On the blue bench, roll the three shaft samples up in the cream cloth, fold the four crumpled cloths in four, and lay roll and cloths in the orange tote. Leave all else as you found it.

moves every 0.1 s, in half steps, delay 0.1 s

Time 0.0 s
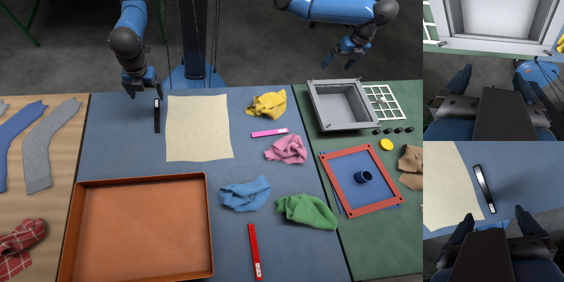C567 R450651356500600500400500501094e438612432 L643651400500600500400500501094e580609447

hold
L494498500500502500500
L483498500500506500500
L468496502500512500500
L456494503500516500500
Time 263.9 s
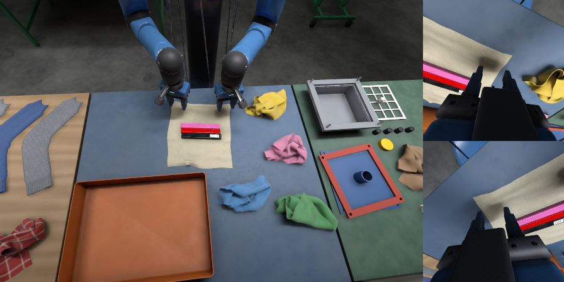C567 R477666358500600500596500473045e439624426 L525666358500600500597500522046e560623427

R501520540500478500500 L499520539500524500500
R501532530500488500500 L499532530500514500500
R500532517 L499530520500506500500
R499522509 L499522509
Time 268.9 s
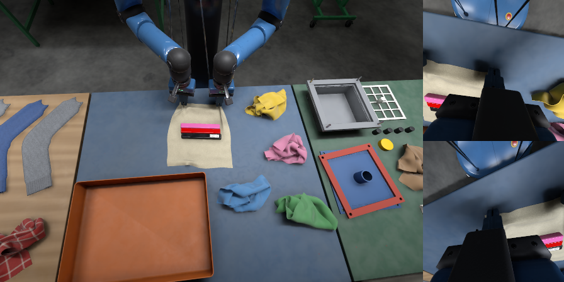C567 R481676367500600499599500487002e433622430 L519675367500600499600500506002e566622431

R500494496502492499500 L501492497500504500500
R500486494500486500500 L500482494502506499500
R500478489500482500500 L500472489500506500500
R501470482500486500500 L500466483500506500500
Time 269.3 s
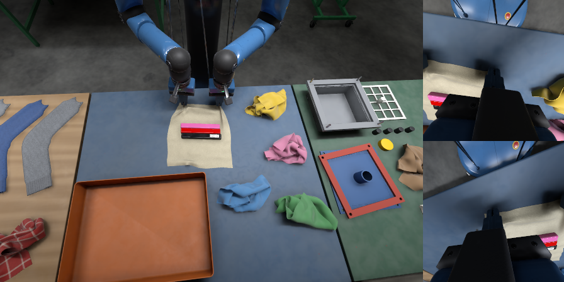C567 R481673366500600500600500495002e433622430 L519673366500600500600500503002e566622430

R500464474500492500500 L500464474
R500464468 L500466468
R500466463 L500470463
R501472461 L501476459
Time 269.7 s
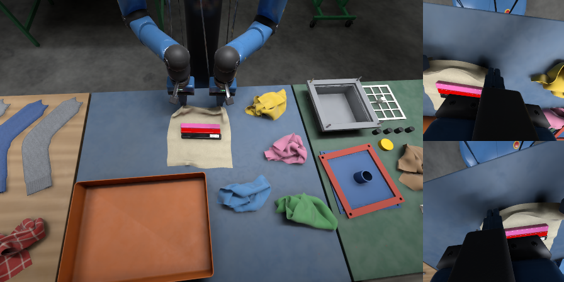C567 R482666360500600500600500501002e437623426 L519665360500600500600500501002e562623426

R501478459 L500480457
R499484455 L500484457
R500486452 L501488454
R502492452 L500494452
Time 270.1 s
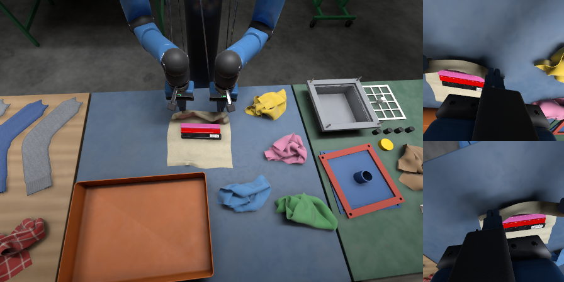C567 R482661350500600500600500501002e443624418 L519661350500600500600500501002e556624419

R502498452 L500500452
R500504452 L501506454
R501510454 L501510454
R499514455501498502500 L499514455500500500500
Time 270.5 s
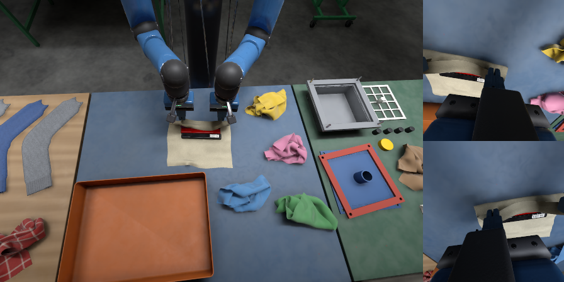C567 R482662340500600500600500501002e448625410 L519662340500600500600500501002e552625410

R500516457503498501500 L501516459503500501500
R501520459504500500500 L501520461506500500500
R502524462506500500500 L500524463506500500500
R500524468508500499500 L501524470509500501500
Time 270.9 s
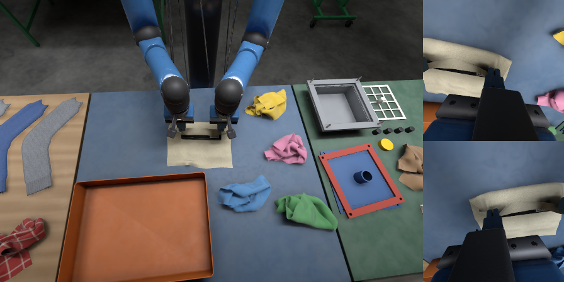C567 R482666331500600503600500501002e451624401 L519666331500600504600500501002e549624402

R499520477509500501500 L500520478509500501500
R501514487507500501500 L499514486506500500500
R501508491504500500500 L501508491504500500500
hold
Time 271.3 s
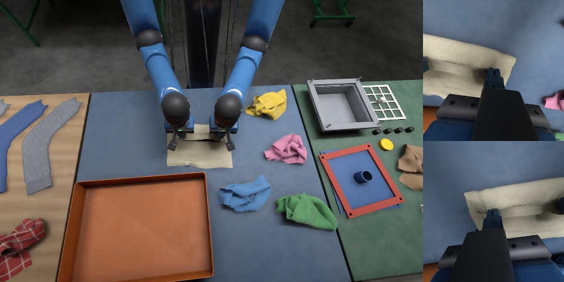C567 R482670326499600510600501501002e453622394 L519670326500600510600500501002e547623395

R500502500 L500500500
hold
hold
hold
R500500500502500499510 L500500500500500500510
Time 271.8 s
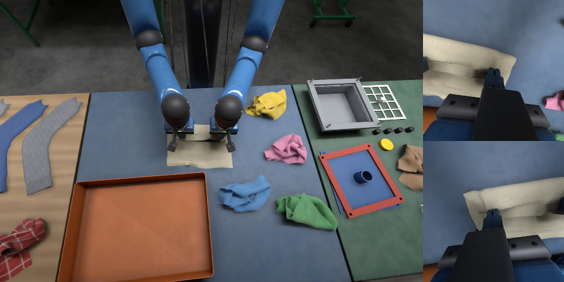C567 R482670326499600510600500501002e453622393 L519670326500599510600500501002e546622394

R500500500502500499524 L500498500500500500524
R500500500
R500498500500500500529 L499498498500500500538
hold
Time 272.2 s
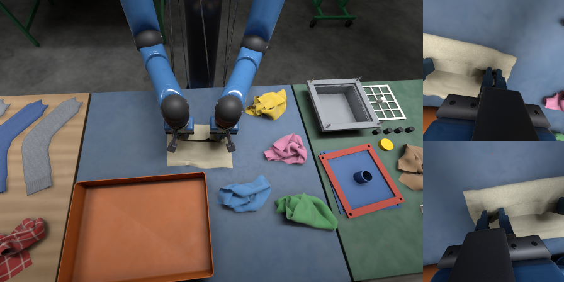C567 R482670326500599511600500501039e453622393 L519670326500599510600500501024e546622394

L500498500
hold
R500500500498500501510 L501500502500500500510
hold
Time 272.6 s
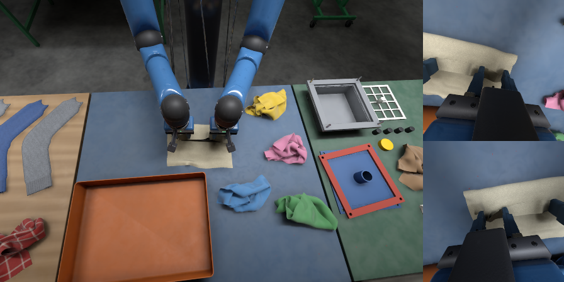C567 R482670325500599511600500501046e453622393 L519670326500599510600500501047e546622394

hold
hold
R499494503497500499500 L498494501497500499500
R500490504493500499500 L499490503493500499500
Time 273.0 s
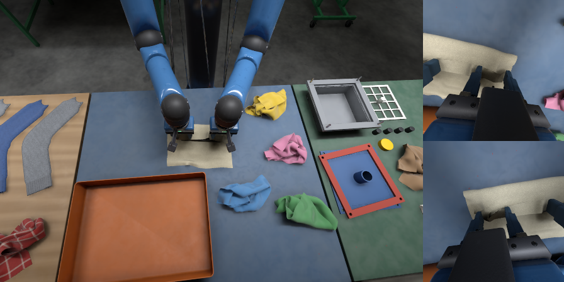C567 R482670326500600510600500501049e453622393 L519670326500599510600500501050e546622394

R500486506487500501500 L499486509487500501500
R501484513485500500500 L501482513485500500500
R499486520489500500500 L501486519489500500500
R499494524 L499494524
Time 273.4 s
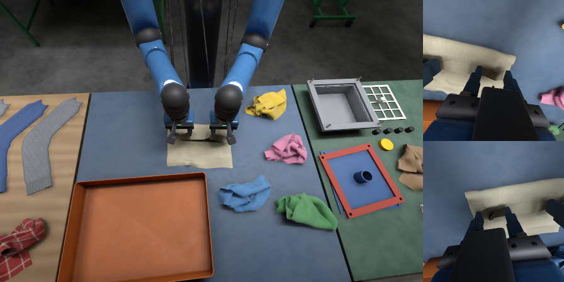C567 R482667328500600501600500501049e452623398 L519666328500600501600500501050e548623399

R500500526 L500500526
R499504524 L501504523500500500500
R499512518 L500512517
R500520511 L500520511
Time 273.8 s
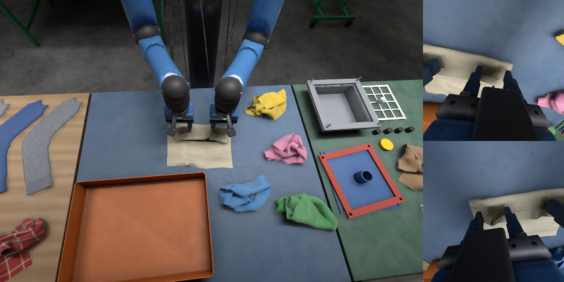C567 R482667333500600500600500501049e450624404 L519667333500600500600500501050e550624405

R500518506 L499518507
R501512502 L499512503
R501506493 L500508494
R501502487 L500502485
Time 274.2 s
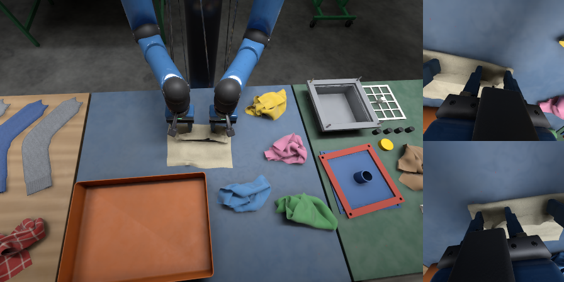C567 R482670334500600500600500501049e449624406 L519670334500600500600500501050e550624407

R499500477 L501498476
R500498468 L500500468
R500500463 L501500465
R500500463 L501498465
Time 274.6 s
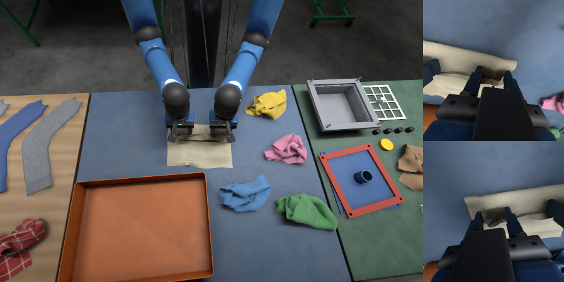C567 R482670328500600500600500501049e451624401 L519671328500600500600500501050e549624402

R501500465 L501500465
R501498465 L500500463
R499498466 L501498465
R499500466 L501498465
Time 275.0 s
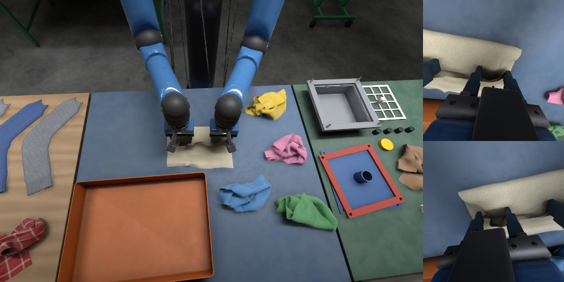C567 R482670320500600500600500501049e453622395 L519671320500600500600500501050e547623396

R500500463 L500500463
R499498466 L501500465500500500497
R497496465 L504496466
R495494465498500501497 L506494467
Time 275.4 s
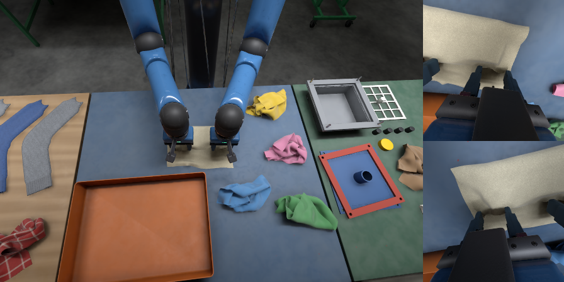C567 R482670312500600500600500501049e455620388 L520671313500600501600500501050e545621389

R493494466 L508494467500500500497
R493494466499500498496 L508494467
R493496466 L507496465
R493498466 L507498465
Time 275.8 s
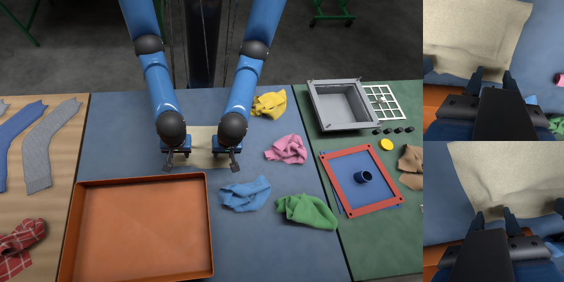C567 R480669305500600500600500501045e456618381 L521669305500600501600500501047e544619382

R495498465 L507498465
R495498465 L509500468
R494498474 L507500475
R496500484 L504498483
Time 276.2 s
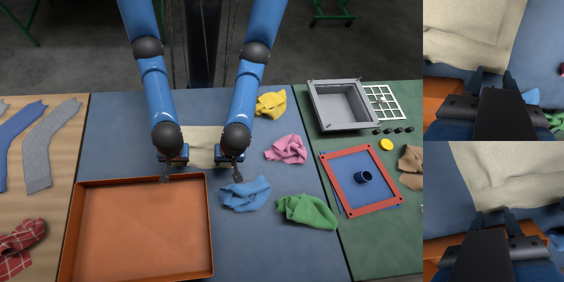C567 R479669297500600500600500501045e457615375 L523670298500600501600500501047e543616375

R499500492 L501498493
hold
hold
hold
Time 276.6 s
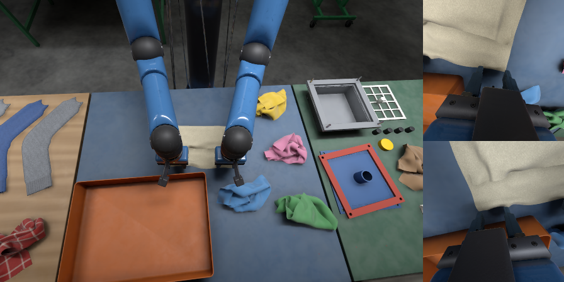C567 R479669296500600500600500501045e457614373 L523669296500600501600500501047e543615373

R497510499500496500500 L499510496
R497518497500492500500 L499520492
R497522497500492500500 L499522492
R496520495500492500500 L500520494
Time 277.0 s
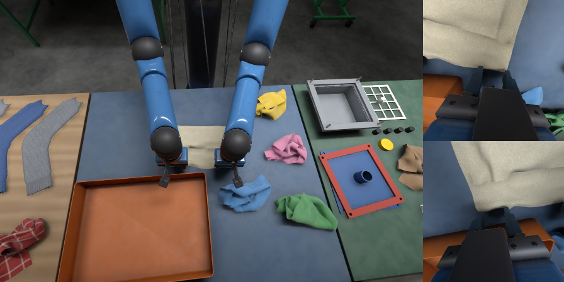C567 R478672295500600500600500505045e457614372 L523672295500600501600500501047e543614372

R497516497 L500514496
R500508500 L499508498
R501506502 L500506500
R500506500500500500497 L500506500
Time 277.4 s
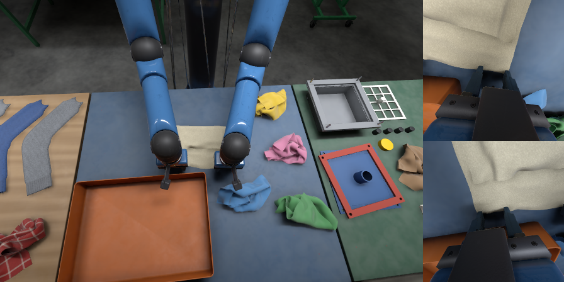C567 R478675295500600500600500508045e457614372 L523675294500600501600500501047e543614371

R500502500500500500496
R500502500500500500509 L500502500500500500497
R500502500 L500502500500500500508
hold
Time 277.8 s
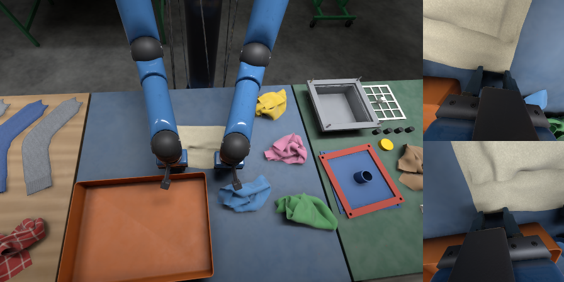C567 R478676295500600500600500508041e457613372 L523675294500600500600500501047e543614371

hold
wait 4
R500500500500500500493 L500502500500500500493
hold
hold
